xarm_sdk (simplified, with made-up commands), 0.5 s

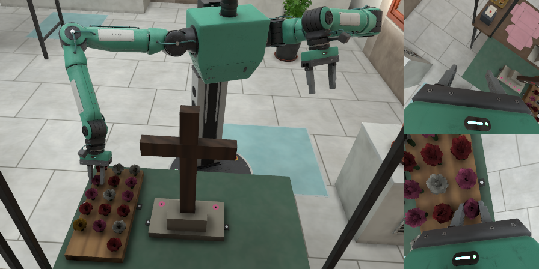R 426 -658 864, 40 -15 -91, -35 -94 0, 33. L 633 99 1303, 50 5 -87, 9 -100 0, 72. Base. Camera 1352 -564 1845, -72 26 -65, 31 95 4
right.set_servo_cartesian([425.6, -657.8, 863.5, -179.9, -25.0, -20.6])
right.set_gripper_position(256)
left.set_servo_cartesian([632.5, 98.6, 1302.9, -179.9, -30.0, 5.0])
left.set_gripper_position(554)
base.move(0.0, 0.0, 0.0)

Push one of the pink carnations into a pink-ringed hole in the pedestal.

right.set_servo_cartesian([427.2, -653.5, 924.1, -179.9, -25.1, -20.6])
right.set_gripper_position(203)
left.set_servo_cartesian([632.7, 98.4, 1302.8, -179.9, -30.0, 5.0])
base.move(0.1, 0.1, 0.0)
